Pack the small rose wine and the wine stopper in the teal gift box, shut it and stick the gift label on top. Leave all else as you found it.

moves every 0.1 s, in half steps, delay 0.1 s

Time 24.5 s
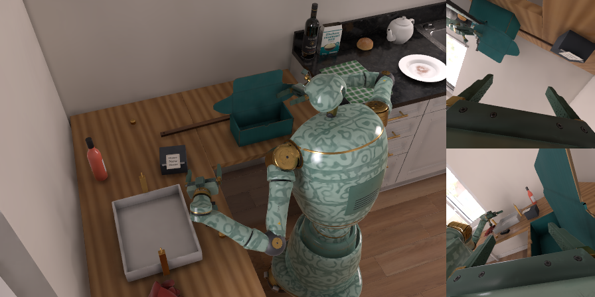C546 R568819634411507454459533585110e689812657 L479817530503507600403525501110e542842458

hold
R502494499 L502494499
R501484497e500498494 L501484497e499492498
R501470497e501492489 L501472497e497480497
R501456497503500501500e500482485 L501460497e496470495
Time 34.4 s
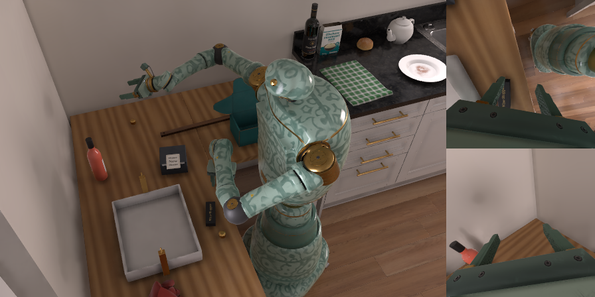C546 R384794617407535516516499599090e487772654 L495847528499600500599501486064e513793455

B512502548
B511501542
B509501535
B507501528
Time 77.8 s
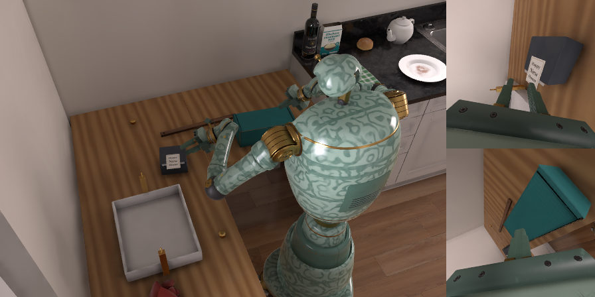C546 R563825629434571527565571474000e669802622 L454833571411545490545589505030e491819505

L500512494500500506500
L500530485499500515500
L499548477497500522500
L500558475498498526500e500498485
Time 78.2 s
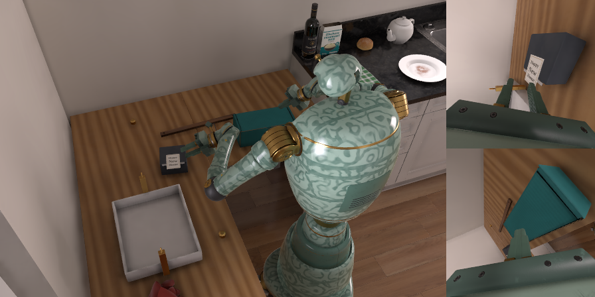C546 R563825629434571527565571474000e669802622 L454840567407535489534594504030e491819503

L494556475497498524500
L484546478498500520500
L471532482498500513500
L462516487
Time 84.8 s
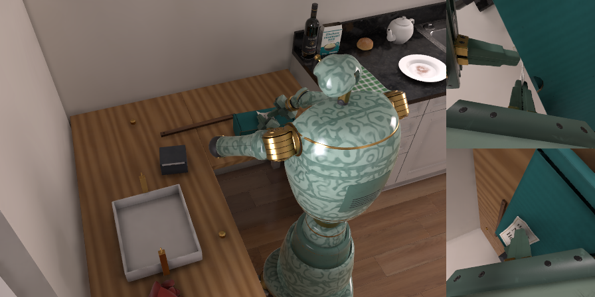C546 R552843633434570527565571474000e660811618 L542836629473506596442578479017e495807548

L501496497
L500494481
L498490461498500501540
L495482445500500500540
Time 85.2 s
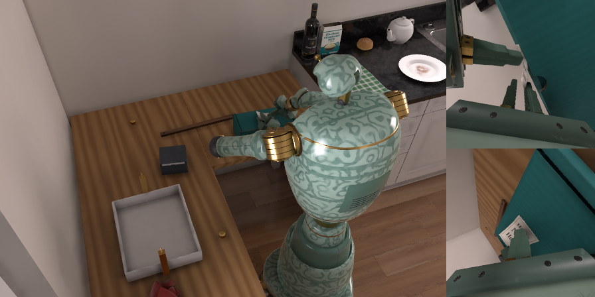C546 R552843633434570526565571474000e660811618 L542835627473506596442578479030e493807546

R502502499 L486478437500500500517
R497494499 L470466432500500500500e458480453
R489486497 L461448431e449464447
R475486493 L457440432e450458442
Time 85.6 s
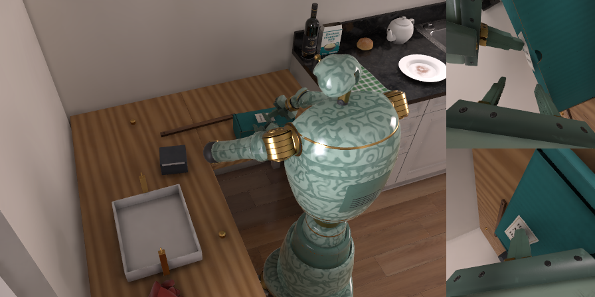C546 R552842633434571526565571474000e659810619 L538829614474507596442578478060e485803536

R465496490 L459442438
R474510491 L466456452
R488514495 L477470467
R497512499 L489484485
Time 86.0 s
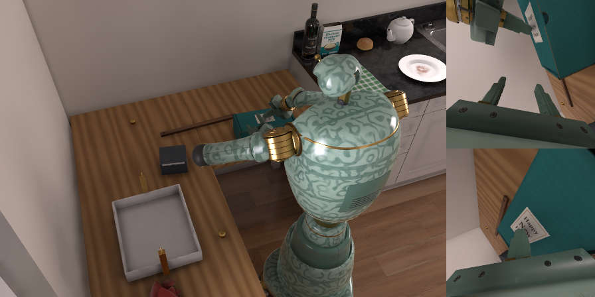C546 R546842631435571526566571474000e654811618 L530819602474507596442578478060e477796526

R500504500 L498492494
R496494499
R486486496
R470486493
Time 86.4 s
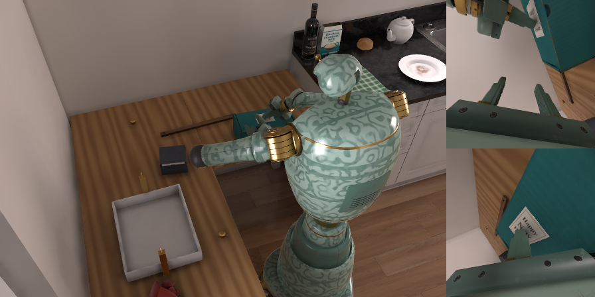C546 R544842631434571526566571474000e652810618 L529817601474507596442578479060e477796525

R463496491
R472508492
R486516496 L500500500
R497512499
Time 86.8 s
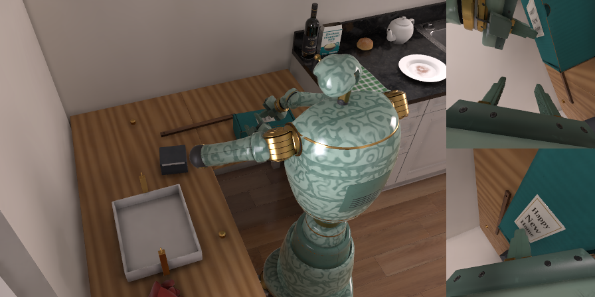C546 R539842630435571526566571474000e647811617 L529817601473507596442578479060e477796525

hold
hold
R502486499
R506466498499500498540
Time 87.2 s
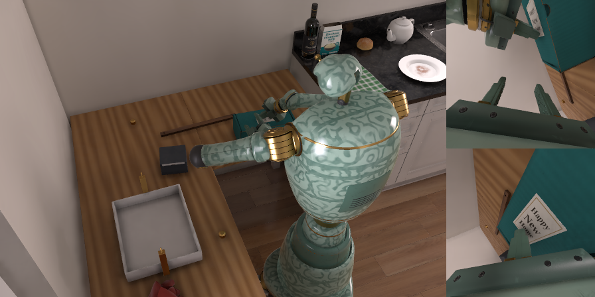C546 R539841630434571527566571474000e647811617 L529818601473507596442578479060e477796525

R520444491500500500540
R537432484500500500540
R556428478500500500521
R565430475
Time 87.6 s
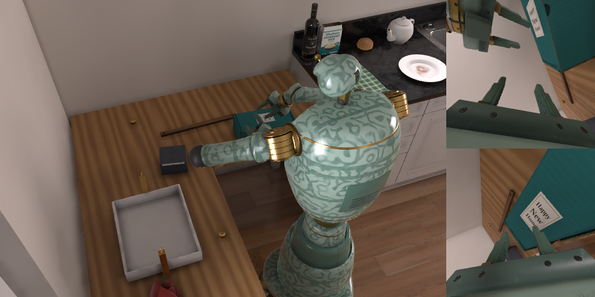C546 R546829627434571527566571474060e652806621 L529817601474506596442578479060e477796525

R565436475
R557444475
R545458482
R532470488
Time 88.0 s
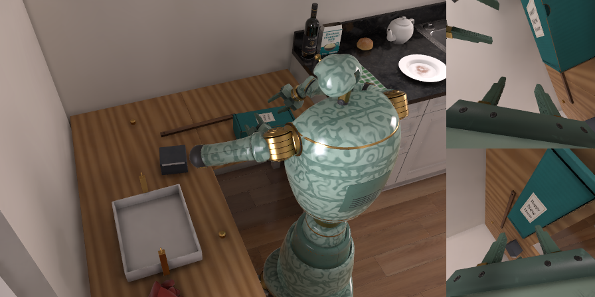C546 R557818622434571527566571474060e660801624 L529817601474506596442578479060e477796525

R517484493
hold
hold
hold
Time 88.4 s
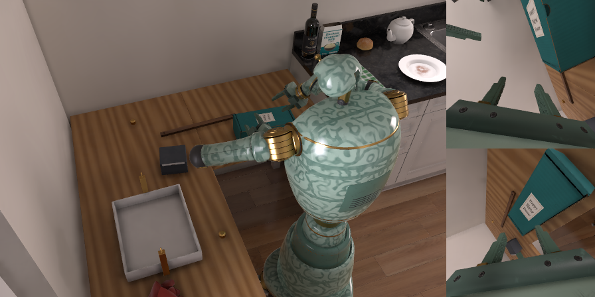C546 R560816621435571526566571473060e662800625 L529818601473506596442578479060e477796525

hold
hold
hold
hold
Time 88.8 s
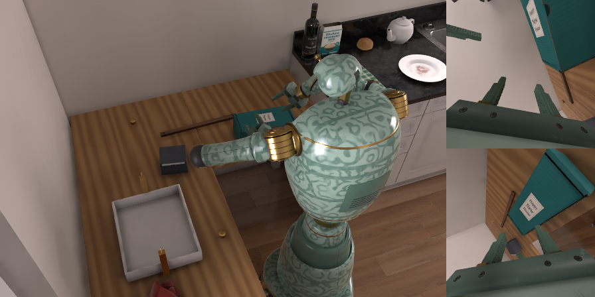C546 R560816621435571526566571473060e661800625 L529817601473506596442578479060e477796525

hold
hold
hold
hold
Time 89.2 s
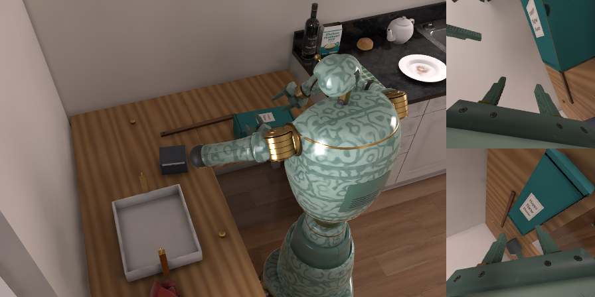C546 R560816621435571526566571473060e661800625 L529817601473507596442578479060e477796525

done
